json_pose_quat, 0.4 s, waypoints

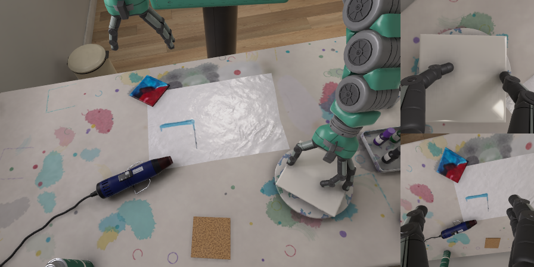R 605 -174 1013, 0 0 -100, -6 100 0, 126, tips 0 -75 146, 12 74 147, -12 74 147. L 869 266 807, 36 -19 -91, -54 -84 -4, 98, tips 0 62 146, 12 -29 147, -12 -77 143. Camera 1101 49 1439, -48 -12 -87, -6 99 -10
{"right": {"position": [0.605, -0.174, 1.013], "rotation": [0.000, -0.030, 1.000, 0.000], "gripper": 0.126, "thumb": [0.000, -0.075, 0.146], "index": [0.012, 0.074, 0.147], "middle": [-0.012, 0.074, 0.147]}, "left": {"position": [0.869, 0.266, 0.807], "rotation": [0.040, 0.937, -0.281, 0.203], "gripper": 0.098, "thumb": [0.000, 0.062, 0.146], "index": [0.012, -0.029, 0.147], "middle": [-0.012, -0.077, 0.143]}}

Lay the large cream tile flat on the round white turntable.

{"right": {"position": [0.606, -0.174, 1.013]}, "left": {"position": [0.871, 0.268, 0.791], "rotation": [0.037, 0.938, -0.276, 0.205], "gripper": 0.085, "thumb": [0.000, 0.028, 0.147], "index": [0.012, -0.029, 0.146], "middle": [-0.012, -0.034, 0.148]}}
